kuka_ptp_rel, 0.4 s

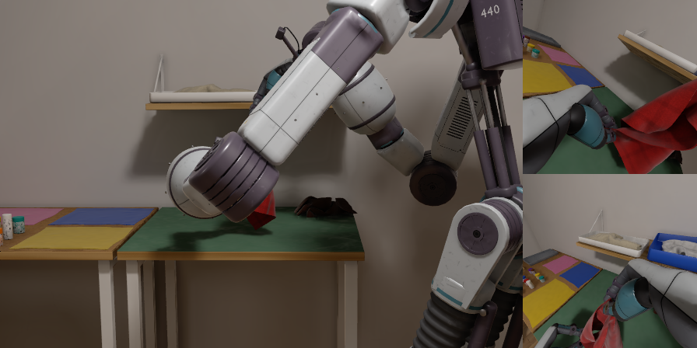R joints 34 7 -32 133 -7 -106 74, 578 18 1082, 28 44 -85, 84 -54 0, 0, tips 22 50 154, 30 70 155, 6 64 156. L joints 23 47 -35 106 79 -20 34, 608 111 880, 3 -89 -45, -100 -3 -1, 0, tips 20 -48 154, 31 -62 155, 6 -61 155. Torso joints 541. Base. Camera -784 1398 1202, 69 -71 -14, -72 -70 -1

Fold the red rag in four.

R: PTP_REL {A1 -2.12, A2 5.64, A3 -2.36, A4 1.30, A5 2.32, A6 4.07, A7 4.73}
L: PTP_REL {A1 4.29, A2 2.21, A3 1.47, A4 3.24, A5 -16.26, A6 -11.88, A7 12.48}
